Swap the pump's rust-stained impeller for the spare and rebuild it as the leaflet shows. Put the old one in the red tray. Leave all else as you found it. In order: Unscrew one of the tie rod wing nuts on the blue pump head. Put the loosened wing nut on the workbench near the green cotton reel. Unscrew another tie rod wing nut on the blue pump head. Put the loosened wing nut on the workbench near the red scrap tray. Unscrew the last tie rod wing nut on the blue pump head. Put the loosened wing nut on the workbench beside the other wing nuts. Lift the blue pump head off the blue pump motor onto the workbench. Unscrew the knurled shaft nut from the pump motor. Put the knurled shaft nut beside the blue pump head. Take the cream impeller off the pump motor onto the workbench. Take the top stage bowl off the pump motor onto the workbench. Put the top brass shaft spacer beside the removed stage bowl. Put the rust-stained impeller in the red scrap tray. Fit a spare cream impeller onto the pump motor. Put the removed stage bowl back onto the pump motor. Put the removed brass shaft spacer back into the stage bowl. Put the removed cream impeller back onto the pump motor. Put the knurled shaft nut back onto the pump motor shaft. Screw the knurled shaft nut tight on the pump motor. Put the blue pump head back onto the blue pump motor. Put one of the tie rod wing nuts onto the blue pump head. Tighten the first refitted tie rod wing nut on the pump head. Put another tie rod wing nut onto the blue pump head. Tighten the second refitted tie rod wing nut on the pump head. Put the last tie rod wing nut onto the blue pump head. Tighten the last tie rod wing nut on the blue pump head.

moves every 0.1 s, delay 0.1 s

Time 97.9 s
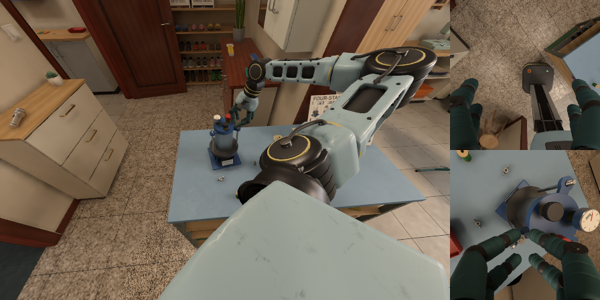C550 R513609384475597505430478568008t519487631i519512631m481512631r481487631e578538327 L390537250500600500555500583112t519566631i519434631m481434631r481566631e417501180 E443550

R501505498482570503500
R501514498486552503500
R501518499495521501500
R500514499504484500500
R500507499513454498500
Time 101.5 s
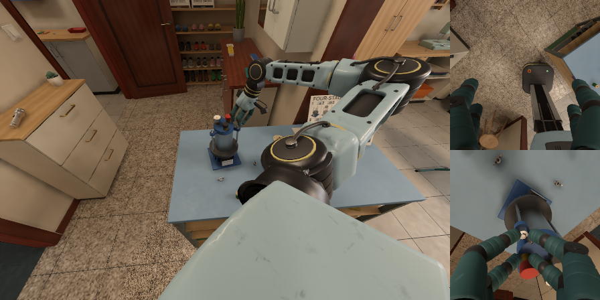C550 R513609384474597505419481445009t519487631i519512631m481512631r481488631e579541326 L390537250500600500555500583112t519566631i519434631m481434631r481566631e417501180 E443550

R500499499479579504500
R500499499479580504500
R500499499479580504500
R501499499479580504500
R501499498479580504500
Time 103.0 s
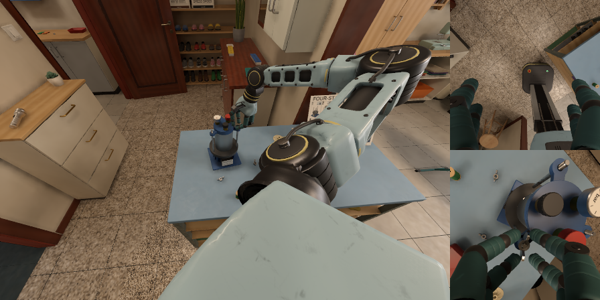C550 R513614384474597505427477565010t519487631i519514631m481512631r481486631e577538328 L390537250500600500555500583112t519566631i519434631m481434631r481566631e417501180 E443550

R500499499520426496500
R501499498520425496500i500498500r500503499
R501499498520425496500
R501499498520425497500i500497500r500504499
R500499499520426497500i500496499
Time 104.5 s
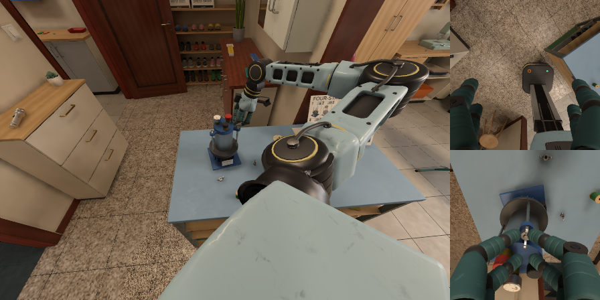C550 R513609384475597505497504400007t519487631i519511630m481512631r481489631e579543327 L390537250500600500555500583112t519566631i519434631m481434631r481566631e417501180 E443550

R500498499479577504500i500502501
R500499499479579504500r500499500
R501499498479579504500
R501499498479579503500
R500499498479579504500
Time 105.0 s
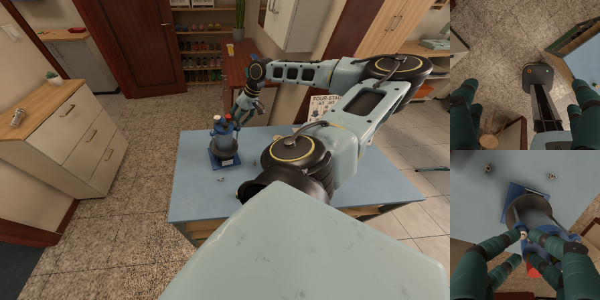C550 R513608384474597505409478464008t519487631i519512631m481512631r481487631e578540326 L390537250500600500555500583112t519566631i519434631m481434631r481566631e417501180 E443550

R500499498479580504500
R500499499479580504500
R501499499479580504500
R501499499479580504500
R501499498479579504500e497495501
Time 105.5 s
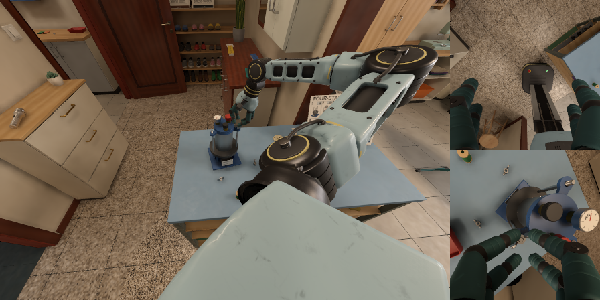C550 R513608384475597505430478568008t519487631i519512631m481512631r481487631e577536327 L390537250500600500555500583112t519566631i519434631m481434631r481566631e417501180 E443550

R500505498482569503500
R500514498486552503500
R500518499495521501500
R500514499505484499500
R500507499513454498500
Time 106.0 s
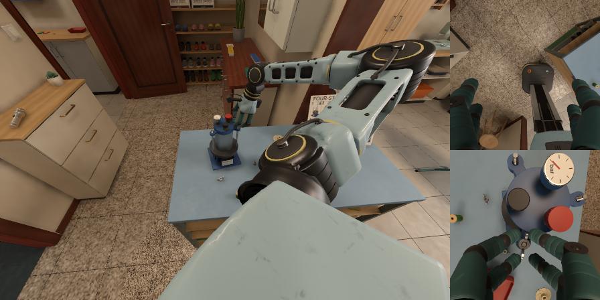C550 R513612384474597505482491598008t519487631i519512631m481512631r481486631e576536327 L390537250500600500555500583112t519566631i519434631m481434631r481566631e417501180 E443550

R500502499517436497500r500502500
R500501499519429497500
R501500499519427496500r500503500
R500500498519426496500r500504499
R500500498520426496500i500499500
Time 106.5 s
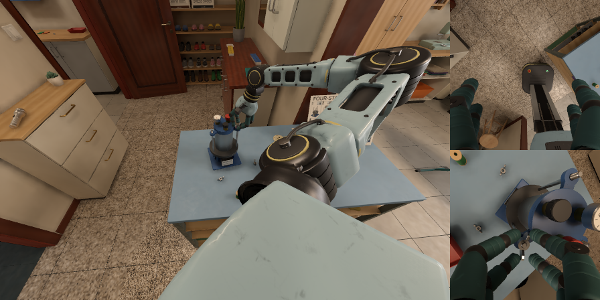C550 R513613384475597505411475539010t519487631i519514631m481512631r481486632e577538328 L390537250500600500555500583112t519566631i519434631m481434631r481566631e417501180 E443550

R500499498520425497500r500504499
R501499498520425497500i500498500
R501498499520425497500
R500499499520426496500i500497500
R500499499520426496500i500496499r500503498
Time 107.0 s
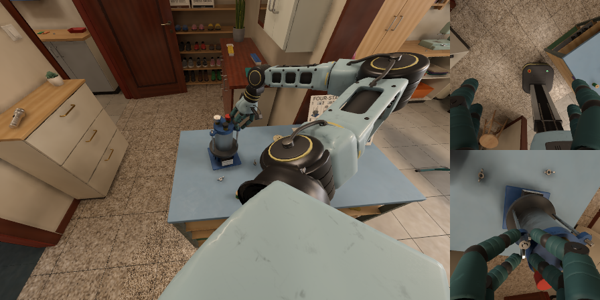C550 R513613384474596505422482440010t519487631i519514632m481512631r481487632e578541327 L390537250500600500555500583112t519566631i519434631m481434631r481566631e417501180 E443550

R500499499520426496500r500503498
R501499499520426496500
R501499498520426496500
R501499498517437497500
R500499498511459498500i500496499
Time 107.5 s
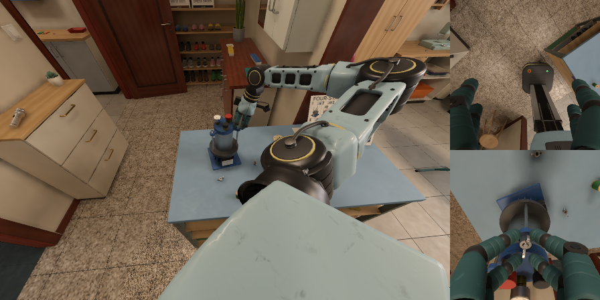C550 R513613384475597505499505400009t519487631i519513632m481512631r481489630e578542327 L390537250500600500555500583112t519566631i519434631m481434631r481566631e417501180 E443550

Rr500501500
R500499499502492500500i500497498
Re501504500
Rr500501500
hold
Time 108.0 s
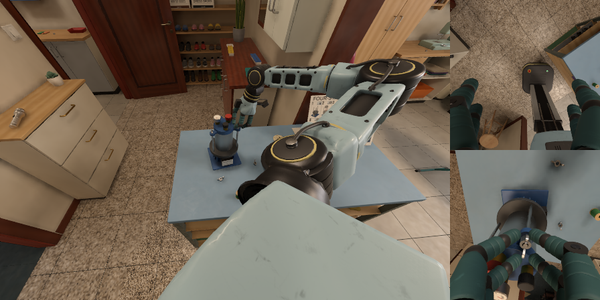C550 R513613384474597505525511404009t519487631i519512631m481512631r481488631e578543327 L390537250500600500555500583112t519566631i519434631m481434631r481566631e417501180 E443550

hold
Ri500497499
R501494498500503500500
R501484498498508500500r500500501
R501480498494523501500
R500484498488544502500
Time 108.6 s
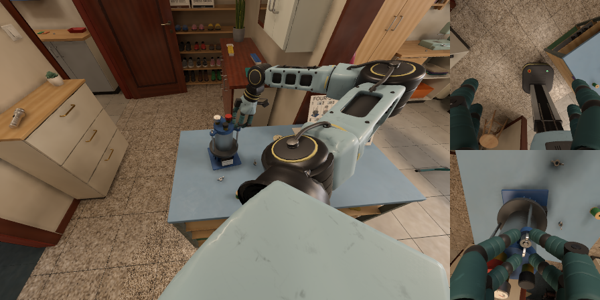C550 R513611384474597505520510403008t519487631i519512630m481512631r481488631e579543326 L390537250500600500555500583112t519566631i519434631m481434631r481566631e417501180 E443550

R500491498484562503500i500500501r500499500
R500496499481573503500i500502501
R500498499480577504500
R500499499479579504500
R500499498479579504500
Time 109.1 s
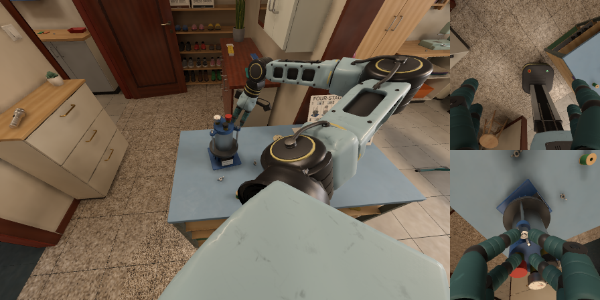C550 R513608384475597505449491414008t519487631i519512631m481512631r481488631e579541326 L390537250500600500555500583112t519566631i519434631m481434631r481566631e417501180 E443550

R500499498479579504500e498496501
R501499499479580504500
R501499499479580504500
R501500499479580504500
R500499498479579504500
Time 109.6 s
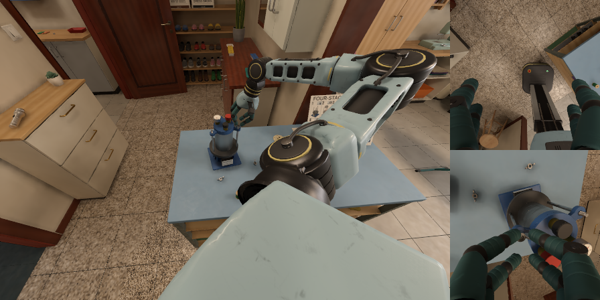C550 R513608384475597505405474519008t519487631i519512631m481512631r481487631e578538326 L390537250500600500555500583112t519566631i519434631m481434631r481566631e417501180 E443550

R500499498479579504500
R500499498479579504500
R500504498482570503500
R501515499486553503500
R501518499495521501500
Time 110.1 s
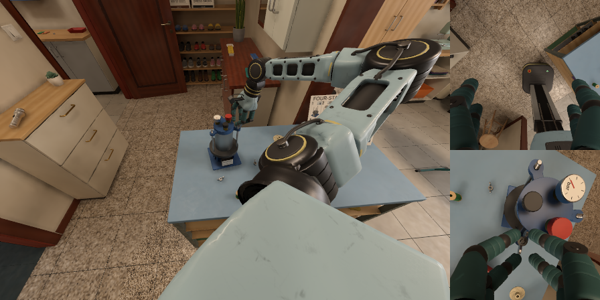C550 R513609384475597505471488595008t519487631i519512631m481512631r481487631e576534327 L390537250500600500555500583112t519566631i519434631m481434631r481566631e417501180 E443550

R500514499505484500500
R500507498513454498500
R500502498517436497500
R501500498519429496500
R500500499519426496500r500502499
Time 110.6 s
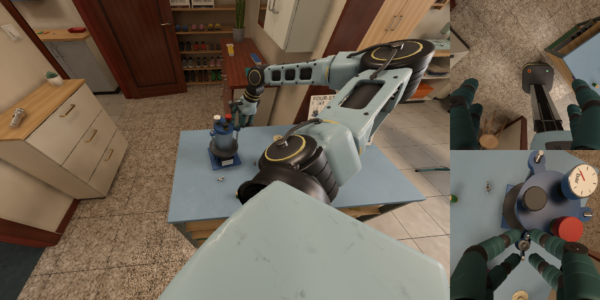C550 R513613384474597505442480579009t519487631i519513631m481512631r481486632e576536328 L390537250500600500555500583112t519566631i519434631m481434631r481566631e417501180 E443550

R500500499520426496500
R500500499520426496500
R500499498520426497500r500503499
R501499498520425497500i500497500
R501499498520425496500i500497499
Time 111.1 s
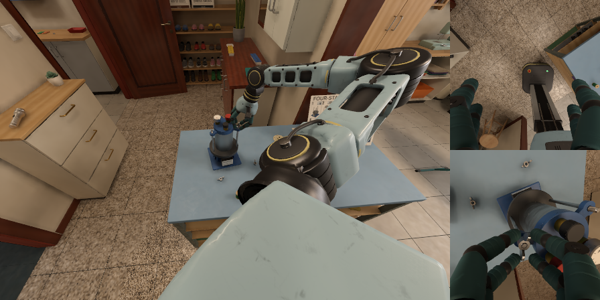C550 R513613384474597505403474498010t519487631i519514632m481512631r481486632e577539327 L390537250500600500555500583112t519566631i519434631m481434631r481566631e418501180 E443550

R501499499520425496500r500503499
R500499499520426496500i500496499r500503499
R500499499519426496500i500496499r500503499
R500499499520426496500e502508500
R501499499520426497500r500503499
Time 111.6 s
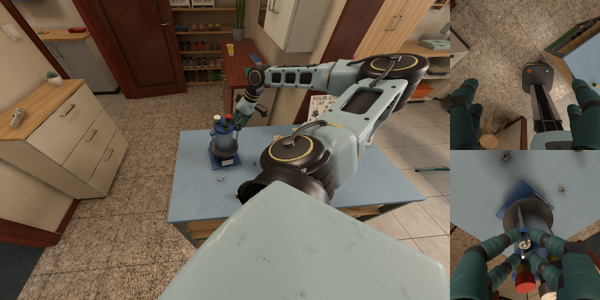C550 R513613384474597505460494408009t519487631i519513631m481512631r481487631e578541327 L390537250500600500555500583112t519566631i519434631m481434631r481566631e417501180 E443550

R501493498516440497500i500497499
R500484498509467499500
R500480499500502500500
R500483499491536502500r500500499
R500491499484560503500r500498501
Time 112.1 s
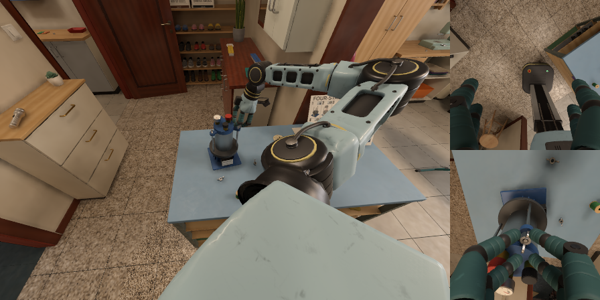C550 R513610384474597505515509402008t519487631i519512631m481512631r481489630e579542326 L390536250500600500555500583112t519566631i519434631m481434631r481566631e417501180 E443550

R500496498481572503500i500501500r500498501
R500498499479577504500
R500499498479579504500e499496500
R501499499479580504500i500501500
R501499498479580504500
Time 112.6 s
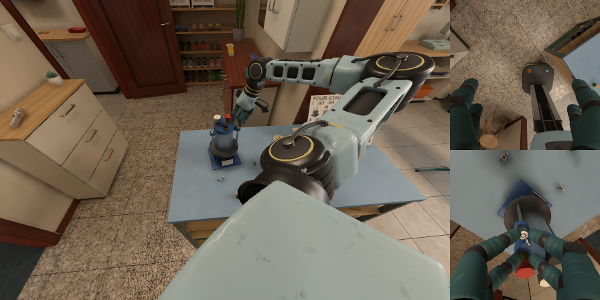C550 R513608384474597505425483436008t519487631i519512631m481512631r481488631e578539326 L390536250500600500555500583112t519566631i519434631m481434631r481566631e417501180 E443550

R501499499479579504500
R500499498479579504500
R500499499479579504500
R500499499479580504500
R501499499479580504500
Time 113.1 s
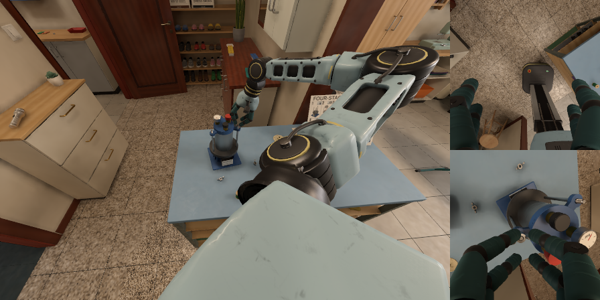C550 R513608384474597505408474529008t519487631i519512631m481512631r481488631e578537326 L390536250500600500555500583112t519566631i519434631m481434631r481566631e417501180 E443550

R500499498479580504500
R500505498482569503500
R500514498486552502500
R501518498495521501500
R501514499504484500500
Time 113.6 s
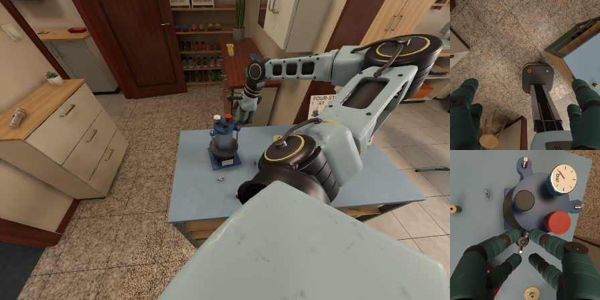C550 R513609384475597505477489597008t519487631i519512631m481512631r481488631e576533327 L390536250500600500555500583112t519566631i519434631m481434631r481566631e417501180 E443550

R500507499513454498500
R500502499517436497500
R500501499519429497500
R500501499519426496500r500502499
R500500499520425496500r500503499
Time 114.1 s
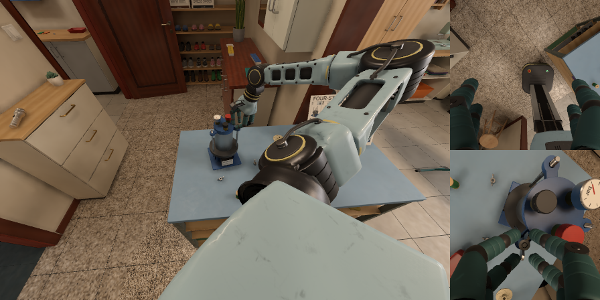C550 R513613384474597505435479573009t519487631i519513631m481512631r481486632e576536328 L390536250500600500555500583112t519566631i519434631m481434631r481566631e417501181 E443550

R500500498520425496500
R501499498520425496500i500498500r500504499
R501499498520426497500
R501499498520426497500i500497500
R500499498520426496500r500503499
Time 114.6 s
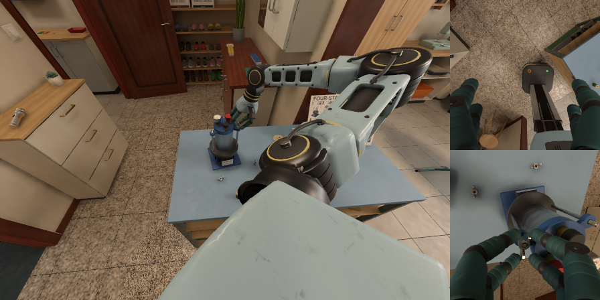C550 R513613384474597505406476478011t519487631i519515632m481512631r481487631e577538327 L390536250500600500555500583112t519566631i519434631m481434631r481566631e418501180 E443550

R500499499520425496500
R500499499520425496500i500496499
R500499499520425496500
R500499499520426497500e502508500
R500499499517438497500r500503499
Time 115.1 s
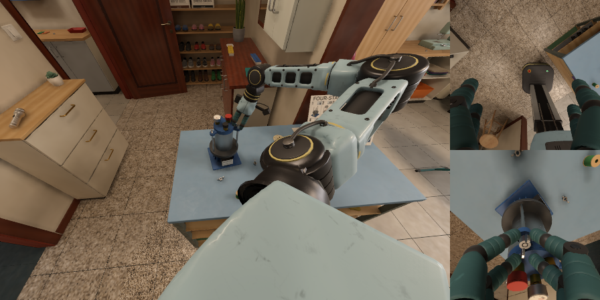C550 R513613384474597505470497405009t519487631i519513632m481512631r481487631e578541327 L390536250500600500555500583112t519566631i519434631m481434631r481566631e417501180 E443550

R501499499511459498500i500497499
hold
hold
R500499498i500497499
Ri500497499r500502499
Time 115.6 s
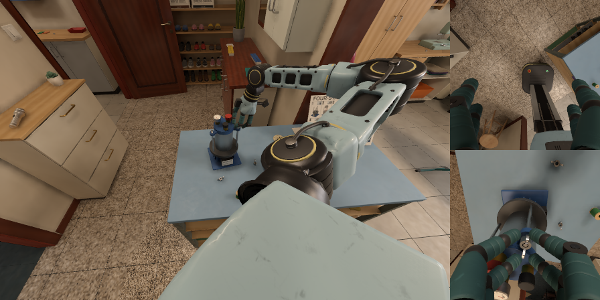C550 R513613384475597505524511404009t519487631i519513632m481512631r481488631e578542327 L390536250500600500555500583112t519566631i519434631m481434631r481566631e417501180 E443550

Ri500497498
R500497499500501500500
R500488498499506500500
R500480498496516501500
R500481498491536502500r500500499
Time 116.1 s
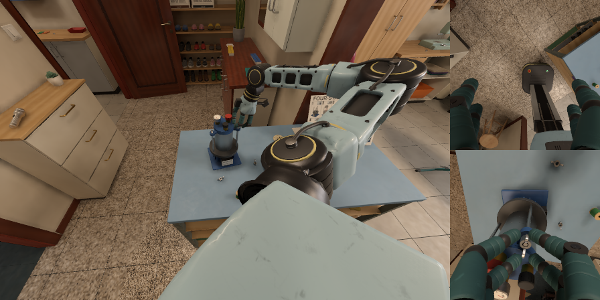C550 R513612384475597505523511403008t519487631i519512631m481512631r481489631e579542327 L390536250500600500555500583112t519566631i519434631m481434631r481566631e417501180 E443550

R500488499485555503500i500499500r500498501
R501495499481569503500i500502501r500498501
R501498499480576504500
R500499499479578504500e499495500
R500499498479579504500
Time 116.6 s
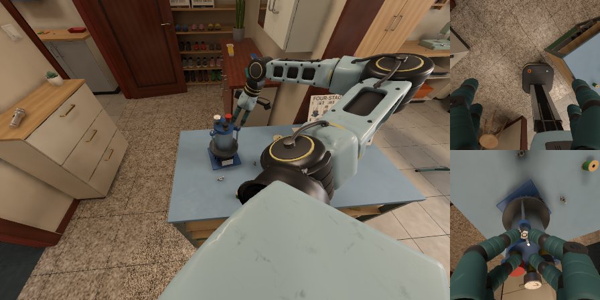C550 R513608384475597505447490416008t519487631i519512631m481512631r481488631e578539326 L390536250500600500555500583112t519566631i519434631m481434631r481566631e417501180 E443550

R500499498479579504500
R501499498479579503500
R501499498479580504500
R500499499479580504500
R500499499479580504500
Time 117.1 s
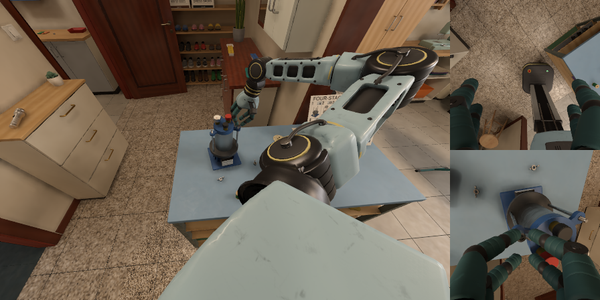C550 R513608384475597505403475499008t519487631i519512631m481512631r481488631e578537326 L390537250500600500555500583112t519566631i519434631m481434631r481566631e417501180 E443550

R500499499479579504500
R500499498479579504500
R500502498480575504500
R501510498484560503500
R501518499
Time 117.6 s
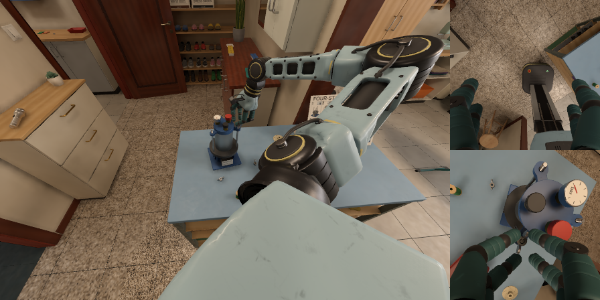C550 R513608384474597505465486593008t519487631i519512631m481512631r481488631e576533327 L390537250500600500555500583112t519566631i519434631m481434631r481566631e417501180 E443550

R501516499501498500500
R500510499510464498500
R500503498516441497500
R500500498519431497500
R500500498519427497500
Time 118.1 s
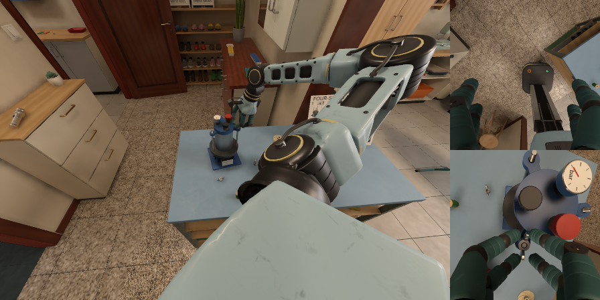C550 R513613384474597505456484588009t519487631i519513631m481512631r481486631e576534328 L390537250500600500555500583112t519566631i519434631m481434631r481566631e417501180 E443550

R500500499520426497500
R500500499520426496500r500502499
R500499499520426496500i500498500
R501499498520426496500r500503499
R501499498520426496500i500497500r500504499
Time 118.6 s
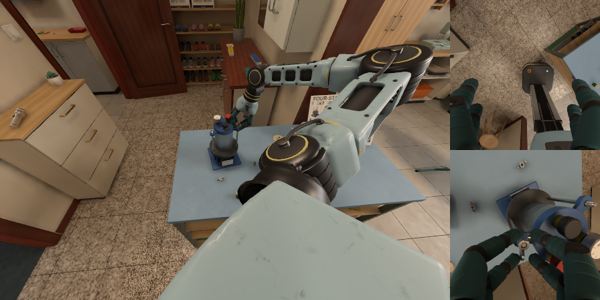C550 R513613384474597505404474506010t519487631i519514631m481512631r481486632e577537327 L390537250500600500555500583112t519566631i519434631m481434631r481566631e417501180 E443550

R500499498520426497500
R500499499520426496500i500496499
R500499499520425496500e502510501
R500499499520425496500
R500499499520425497500i500496499r500503499
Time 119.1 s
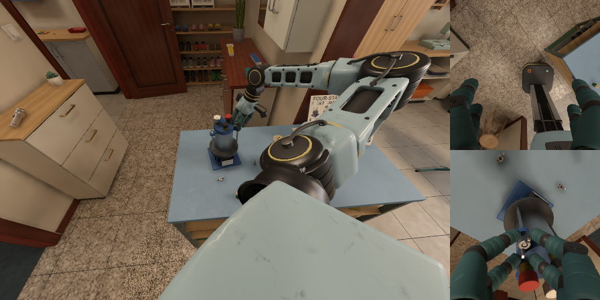C550 R513613384474597505444490418010t519487631i519514632m481512631r481487631e578540327 L390537250500600500555500583112t519566631i519434631m481434631r481566631e417501180 E443550

R501497499518432497500i500496499
R501488498512456498500i500496498
R501480498504487499500i500497498
R500481498494524501500
R500488499486552502500r500499501
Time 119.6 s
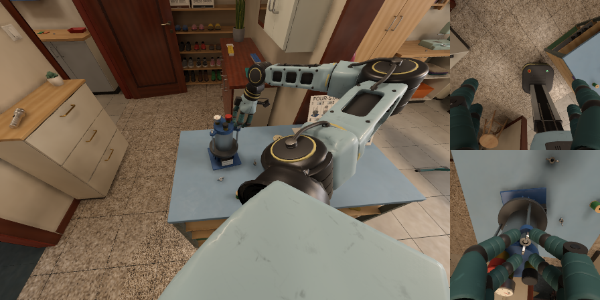C550 R513609384475597505514509401007t519487631i519511631m481512631r481489631e579542326 L390537250500600500555500583112t519566631i519434631m481434631r481566631e417501180 E443550

R500495499482569503500i500501501
R500498499480576504500i500502501r500498500
R500499499480578504500r500499500
R500499498479579504500
R501499498479579504500e498494500
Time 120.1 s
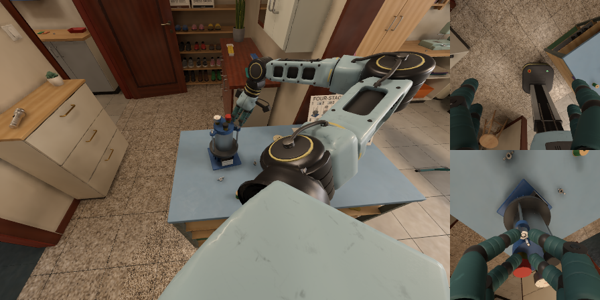C550 R513608384475597505439488422008t519487631i519512631m481512631r481488631e578539326 L390537250500600500555500583112t519566631i519434631m481434631r481566631e417501180 E443550

R501499498479580504500
R500499499479580504500
R500499499479580504500
R500499499479579504500
R500499498479579504500
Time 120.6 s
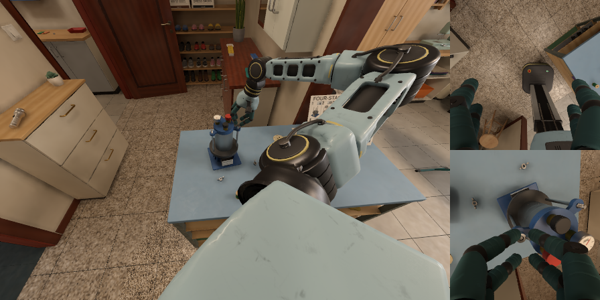C550 R513608384475597505406474521008t519487631i519512631m481512631r481488631e577536326 L390537250500600500555500583112t519566631i519434631m481434631r481566631e417501180 E443550

R501499498479579504500
R501501498480575504500
R501510498484560503500
R500517499491536502500
R500516499501498500500
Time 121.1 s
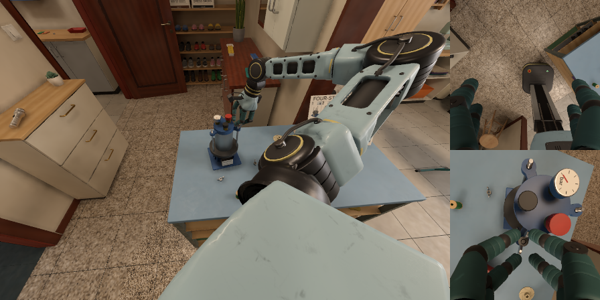C550 R513608384474597505472488595008t519487631i519512631m481512631r481488631e576532327 L390537250500600500555500583112t519566631i519434631m481434631r481566631e417501180 E443550

R500510499510465498500
R501504499516442497500
R500501499519431497500
R500501499519427497500
R500501499520425496500
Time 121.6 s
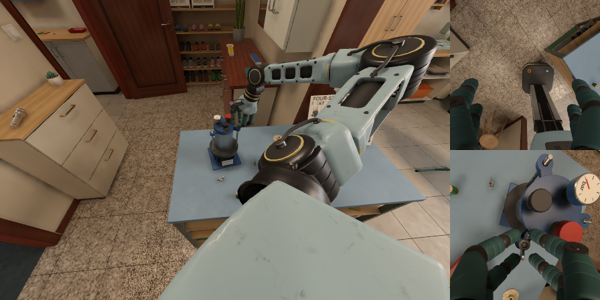C550 R513612384474596505433478571009t519487631i519513631m481512631r481486632e576535328 L390537250500600500555500583112t519566631i519434631m481434631r481566631e417501181 E443550

R500500499520425496500r500503499
R501500499520425496500i500499500
R501499498520426496500i500498500r500504499
R501499498520426496500
R500499498520426496500r500504499
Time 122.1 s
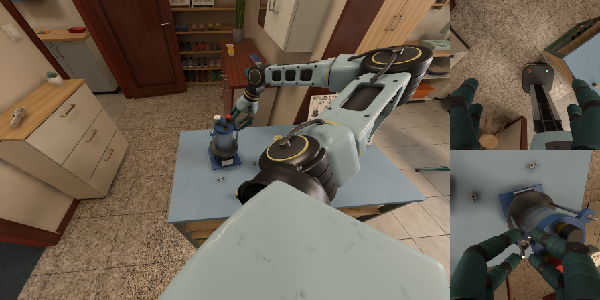C550 R513613384474596505404475486011t519487631i519515632m481512631r481486632e577538327 L390537250500600500555500583112t519566631i519434631m481434631r481566631e418501180 E443550

R500499498520425496500i500496499
R500499498520425496500r500503498
R500499499520425497500i500496499
R500499499520426497500
R500499499518431497500i500497499
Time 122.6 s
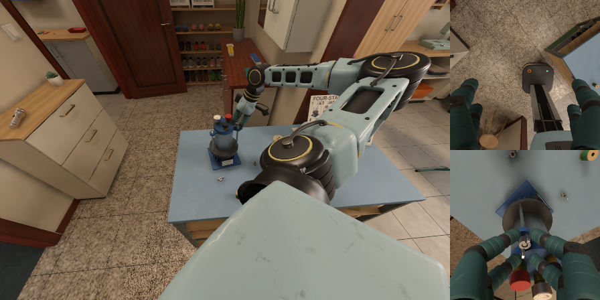C550 R513613384474597505472497404009t519487631i519513632m481512631r481488631e578541327 L390537250500600500555500583112t519566631i519434631m481434631r481566631e417501180 E443550

R500499498513450497500
hold
Ri500497499r500502500
R501499499502496500500
hold
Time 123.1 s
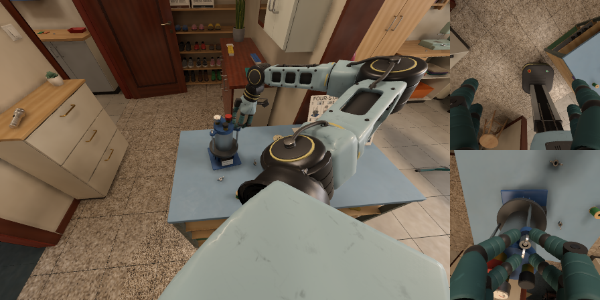C550 R513613384475597504524511404008t519487631i519512631m481512631r481488631e578541327 L390537250500600500555500583112t519566631i519434631m481434631r481566631e417501180 E443550

Rr500501500
hold
R500497498500501500500
R500488498498506500500
R500481498496516501500e502502498
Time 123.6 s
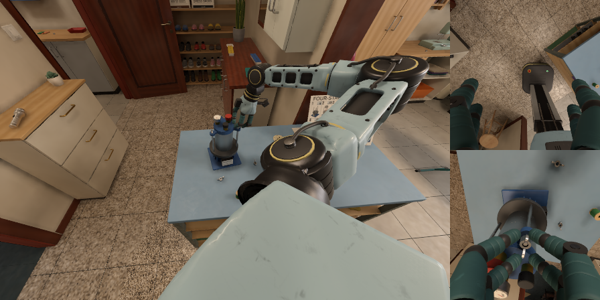C550 R513612384475597505524512404008t519487631i519512631m481512631r481488631e578541327 L390537250500600500555500583112t519566631i519434631m481434631r481566631e417501180 E443550

R500482499491536502500i500498499r500501500e501501499
R500488498485555503500i500500499r500499500e500497499
R500495498481569503500i500502500e498495501
R500498499480576504500
R500499499479578504500
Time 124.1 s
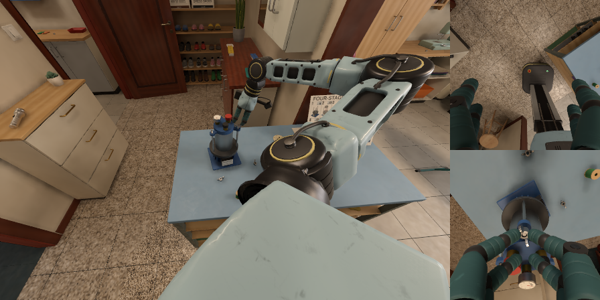C550 R513607384475597505456493410008t519487631i519512630m481512631r481488631e579540326 L390537250500600500555500583112t519566631i519434631m481434631r481566631e417501180 E443550

R500499499479579504500
R501499499479579504500
R501499498479580504500
R501499498479580504500
R500499498479580504500
